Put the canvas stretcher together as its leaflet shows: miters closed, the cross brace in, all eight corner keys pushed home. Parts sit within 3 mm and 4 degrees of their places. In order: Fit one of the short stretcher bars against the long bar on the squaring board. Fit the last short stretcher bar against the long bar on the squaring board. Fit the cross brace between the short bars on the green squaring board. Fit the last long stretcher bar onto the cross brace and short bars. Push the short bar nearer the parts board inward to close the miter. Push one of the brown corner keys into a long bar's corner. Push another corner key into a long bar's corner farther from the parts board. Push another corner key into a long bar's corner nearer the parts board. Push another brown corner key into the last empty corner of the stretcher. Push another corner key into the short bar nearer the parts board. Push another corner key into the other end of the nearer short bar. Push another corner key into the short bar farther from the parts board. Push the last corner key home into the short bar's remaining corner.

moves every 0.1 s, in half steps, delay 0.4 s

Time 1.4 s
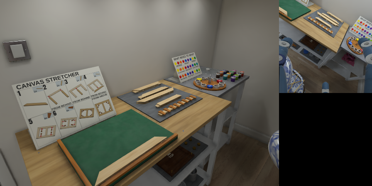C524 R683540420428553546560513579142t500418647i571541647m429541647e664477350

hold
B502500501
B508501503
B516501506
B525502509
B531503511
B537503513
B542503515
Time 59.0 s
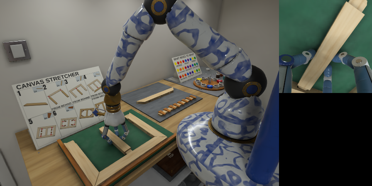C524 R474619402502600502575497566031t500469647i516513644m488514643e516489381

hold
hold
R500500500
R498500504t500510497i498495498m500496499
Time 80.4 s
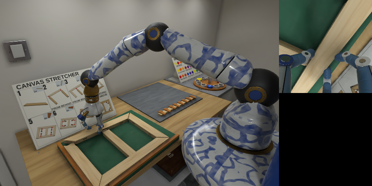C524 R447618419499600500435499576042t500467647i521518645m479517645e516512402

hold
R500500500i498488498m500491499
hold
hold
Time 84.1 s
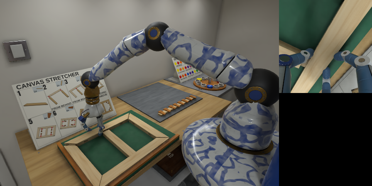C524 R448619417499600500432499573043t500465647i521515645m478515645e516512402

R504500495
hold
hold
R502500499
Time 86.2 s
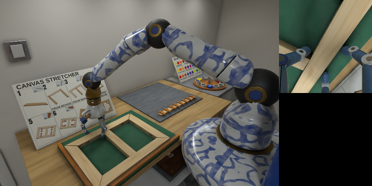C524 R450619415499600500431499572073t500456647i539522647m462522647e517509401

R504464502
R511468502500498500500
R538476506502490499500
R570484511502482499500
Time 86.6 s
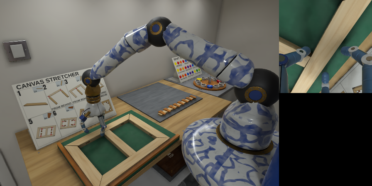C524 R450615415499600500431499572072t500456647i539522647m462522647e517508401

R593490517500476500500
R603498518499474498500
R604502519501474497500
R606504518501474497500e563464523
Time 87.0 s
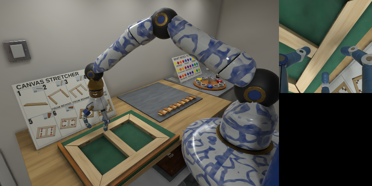C524 R456609416499600501427499569072t500456647i539522647m462522647e521501401

R609504519501474497500
R605504521499474498500
R599502518499476498500
R592502516501478497500
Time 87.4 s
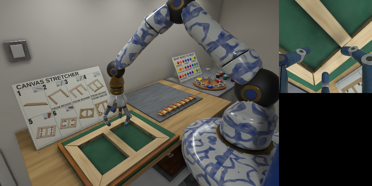C524 R478609420499600501415499553072t500456647i539522647m462522647e534490405

R569502514501482497500
R543504510499488498500
R522518504
R506532501
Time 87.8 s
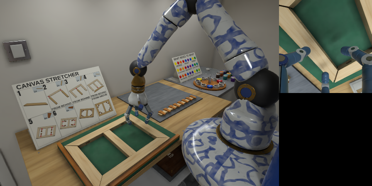C524 R501609424499600500407499536072t500456647i539522647m462522647e549483409

R499534498
R499528498
R500518500
R500510500
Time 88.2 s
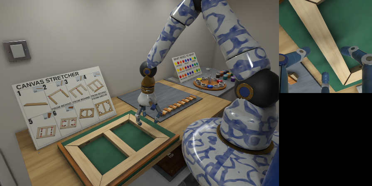C524 R509612425500600499404500529072t500456647i539522647m462522647e554481410

R496504498
R495500496
R494498494
R493498493
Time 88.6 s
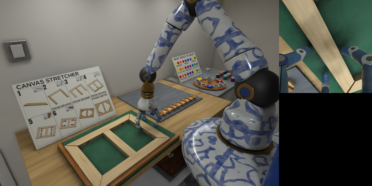C524 R509617425500600499404500529072t500456647i539522647m462522647e550485412

R493500493
R494500494
R497500495
hold
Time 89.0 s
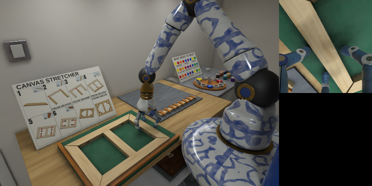C524 R508618424500600500404500529072t500456647i539522647m462522647e549485412

Rm501501500
hold
hold
hold
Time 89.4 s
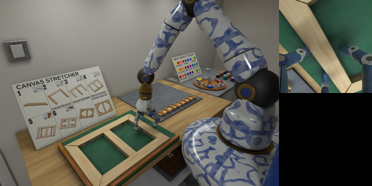C524 R507618423500600500404500529073t500456647i539522647m461521647e548485411

R497500499500498500500
R496500498
R495498496500496500500
R495498496m502501500
R498500497500498500500
hold
R500500500
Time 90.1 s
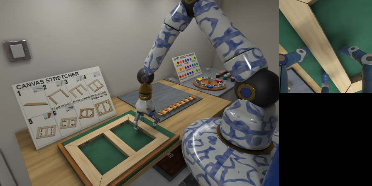C524 R506618423500600500404500529073t500456647i539522647m461522647e548485411

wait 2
R504498502
R506492506
R506478506
R505466504m500499500
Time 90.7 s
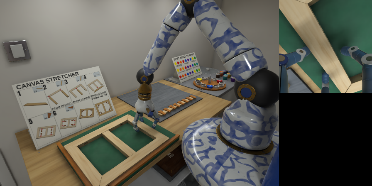C524 R506618422500600500404500527073t500456647i539522647m461522647e548485411

R504460502501498502500m499499500
R507460507505496504500t500503500i498499500m502498500
R528454527515488512500t500509500i493496500m507495500
R553450551527478518500t500512500i490494500m510494500
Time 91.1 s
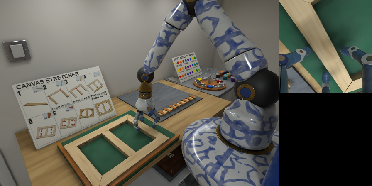C524 R507615423500600500404500527072t500456647i539522647m463523647e550484411

R575464570529466514500t500512500i489494500m510494500
R583490582526458507500t500511500i489494500m510494500
R580522584520460501500t500505500i495497500m504497500
R569542572513468498500t500503500i495497500m504498500
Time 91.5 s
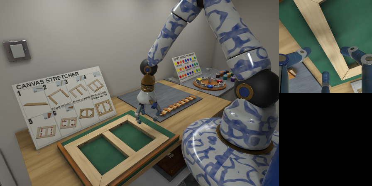C524 R509606426495600505403494522066t500459647i537521647m465521647e557477406

R548540550506480498500t500504498i495497498m505497498
R527530530503488501500t500501500i498499500m502499500
R512516514
R502504503502500499500
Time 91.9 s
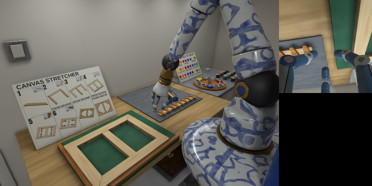C524 R526604443484597520401485492039t500473647i524514647m476514647e568473404

R500500500
hold
hold
R498518487
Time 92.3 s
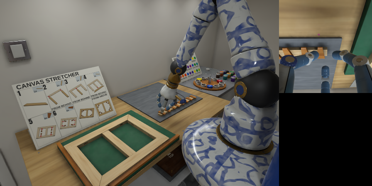C524 R533611450482596520403485480034t500475646i522513647m478512646e571477411

R496536479
R494536484500500500500
R498526497e451516499
R499514503e471512500
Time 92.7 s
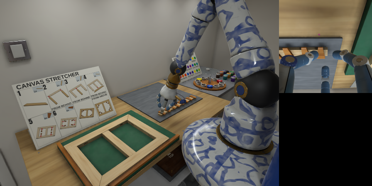C524 R533611450482596521403486481035t500474647i522513647m478513647e569477411

R497506502500500500500
R494502506
R492500510
R492500510
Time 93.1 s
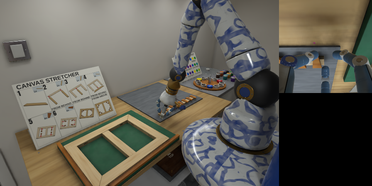C524 R533618448482596521403486481035t500474647i522513647m478513647e556480410

R493500507
R496498505
R498496501
R502488499
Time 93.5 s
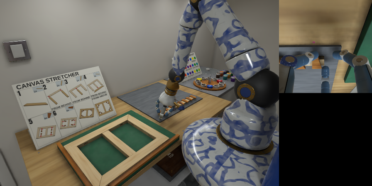C524 R531619449482596521403486481035t500474647i522513647m478513647e555481411

R505482497499500498500
R502492503493498493500
R495492525488498489500e618534565
R494486538487500487500e599542559
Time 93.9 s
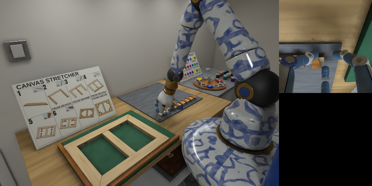C524 R530619450482596521403486481035t500474647i522513647m478513647e556481411

R488492547483502485500e555554554
R475504560475500481500e516576564
R479508552477500484500
R493506522
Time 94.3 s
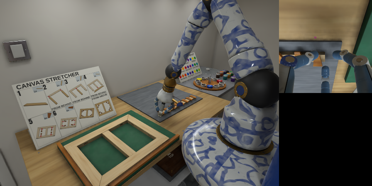C524 R531616452487598516402491481035t500474647i522513647m478513647e572484418

hold
hold
hold
R498504501
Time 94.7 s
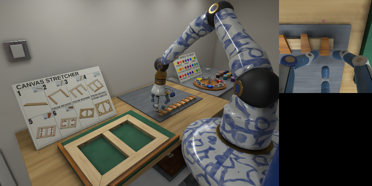C524 R527616462500600500402500482035t500474647i522513647m478513647e578497430

R497510499500502500500
R497514499
R500514500
R502510499
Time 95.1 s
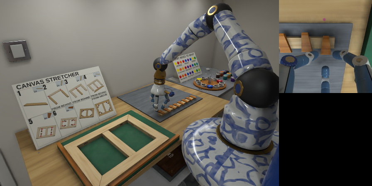C524 R527616462500600500402500482035t500474647i522513647m478513647e578498431

R500506500
R500502500
hold
Rt500503500i497498500m503499500
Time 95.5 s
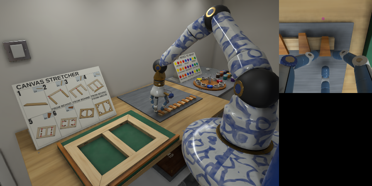C524 R527619462500600500401500483035t500474647i522513647m478513647e577499432

Rt500508500i492495500m508496500
R500498500t500502499i497498499m503498499
Rt500504499i495497498m505497498
Rt500505498i495496497m504497498
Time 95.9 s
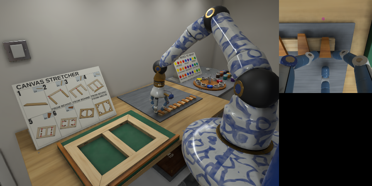C524 R527620462500600500401500483035t500475647i522513647m478513647e576500432

hold
hold
hold
R498484501i497495498
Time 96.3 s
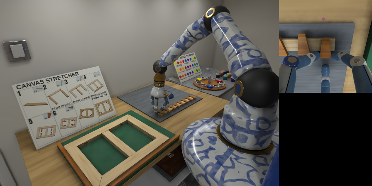C524 R527620462500600500401500483026t500478646i518511647m483510646e576499432

R497468499501500502500
R493454483508500504500
R487446463514498510500
R477442436523498516500
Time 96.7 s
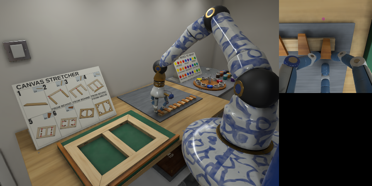C524 R527620462500600500401500483021t500480646i517512646m486507645e577499432

R469446410525498519500
R463462390517496518500e458424405
R461478387506496513500e454448420
R457492389498496508500e455468439
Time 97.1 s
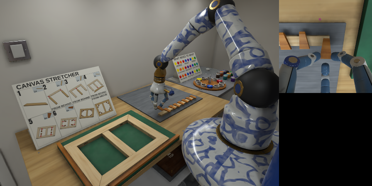C524 R525611459496600506402497482021t500480646i517512646m487507645e577490425

R454502389492496503500e460486462
R454512391487496494500e462504489
R456522397484496487500e460520515
R460534411478498478500i497494499e454540543
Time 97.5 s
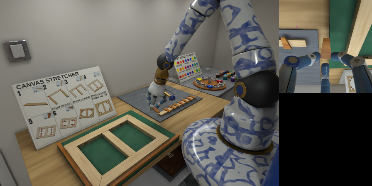C524 R517601438483597520403487479021t500480646i517512646m487507645e569473405

R463540423475498473500e448556556
R477538451482498481500e457550543
R489532476492500491500
R497518492496500498500
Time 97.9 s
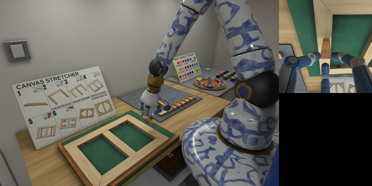C524 R507603415486598513403489478021t500480646i517512646m487507645e559473400

hold
hold
hold
R499514503501500497500
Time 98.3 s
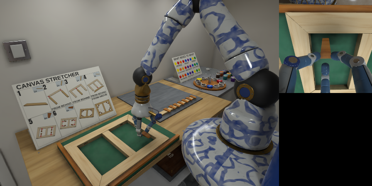C524 R502612403500600501403500478022t500480646i518511647m487507645e550482408

R499526506502502496500
R499526503
R503518498
R507512496
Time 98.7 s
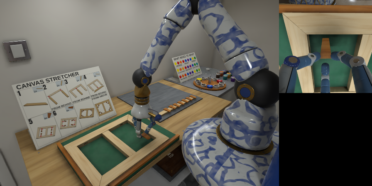C524 R502612402500600500403500478022t500480646i518511647m487507645e549483409

R504506495
R504502495
hold
R503502498
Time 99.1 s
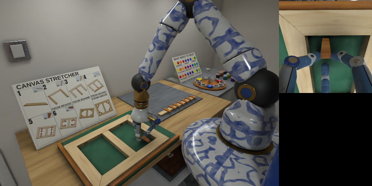C524 R502617403502600501402502478022t500480646i518511647m487507645e545486410

R503504498
R504502495
R506498494
hold
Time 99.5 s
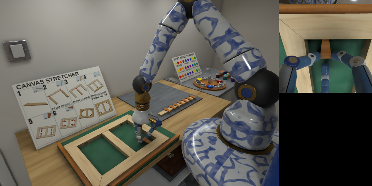C524 R503618402502600501402502478022t500480646i518511647m487507645e544486409

hold
R500500500
hold
hold
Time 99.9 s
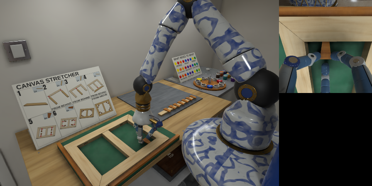C524 R504619401502600501402502478021t500480646i518511647m487507645e544486409

R506498494
R511498488500498500500
R513500487
R511500488
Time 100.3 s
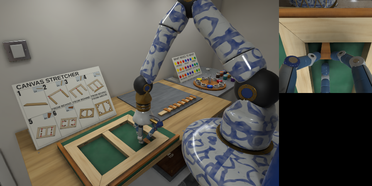C524 R504619401502600501402502478021t500480646i518511647m487507645e544486409

R506500491
R504500495499500498500
hold
hold
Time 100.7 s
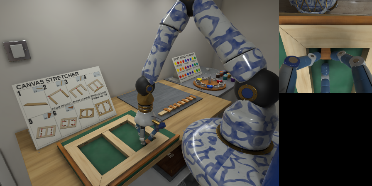C524 R506619399502600501403502478021t500480646i518510647m487507645e544484407

hold
Rt500501500i498497499
Rt500500501i500499500
Rt500499500i501500500m499501500
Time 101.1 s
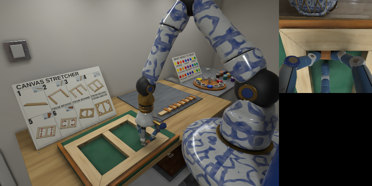C524 R507619398502600501403502478021t500480646i518510647m487507645e544484407

Rt500499499i502501500m498501500
Rt500498499i502501500m497502500
Rt500498500i502501500
Rm497502500
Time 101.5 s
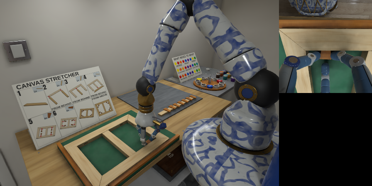C524 R507619398502600501403502478022t500479647i518511647m487507645e544484407

Rm497502501
R500498500i501500499m497502501
R500492500i500500499m497502501
R498484501m498501501
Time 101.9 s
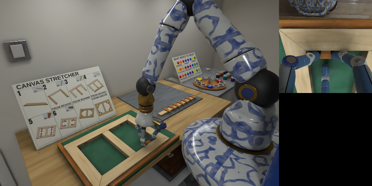C524 R507619398502600501403502478027t500477646i520512647m484509645e544484407

R498476501
R499470503m499501501
R501468502
R509464513503500505500t500498500i501501500m498501500
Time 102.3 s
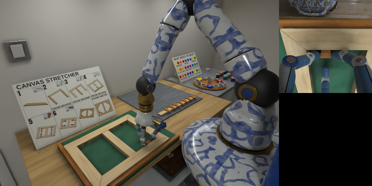C524 R507617398502600501403502478030t500477647i521512647m481511646e545484407

R521456532509500513500
R536454558515500519500
R551466579520500523500i501500500
R558478594519502521500e553468467
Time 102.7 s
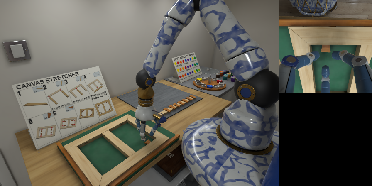C524 R507611399502600501403502478031t500477647i521512647m479512647e549480405

R559486600515504512500
R561494601513504506500
R558500601513504501500
R557508599509504499500
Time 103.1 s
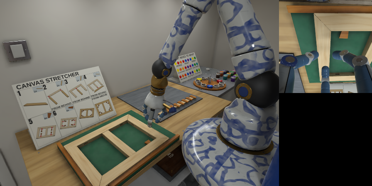C524 R515602413487598513403490477035t500475647i522513647m478513646e561470397

R558518601506504498500
R554524596503502501500
R548530586499502503500
R539530570
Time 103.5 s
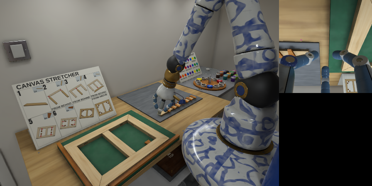C524 R528602435483596521403488479035t500475647i522513647m478513646e570469398

R526522545498502501500
R512510526
R505504511
hold
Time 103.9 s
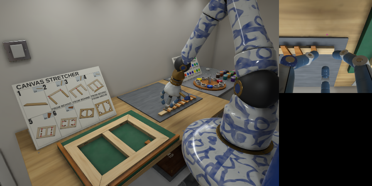C524 R539608454482596521403487480035t500475647i522513647m478513646e581476411

hold
hold
R497518481
R491538465
